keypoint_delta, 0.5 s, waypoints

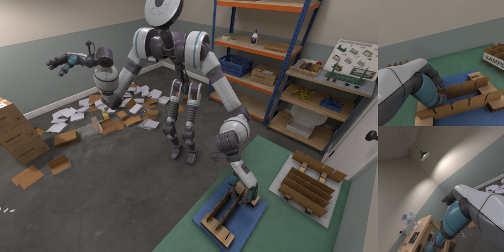R -703 351 853, -65 22 -73, -75 -7 65, 119, tips 21 -14 152, 30 130 154, 6 130 155. L 195 723 331, -15 94 -32, -79 8 61, 15, tips 21 -39 153, 30 -75 154, 5 -74 154. Base. Camera 793, -2 67 74, 100 3 0

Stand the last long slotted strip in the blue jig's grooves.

R500500500 L503459502505499497498500502t500498500i500499500m500499500 B500500500
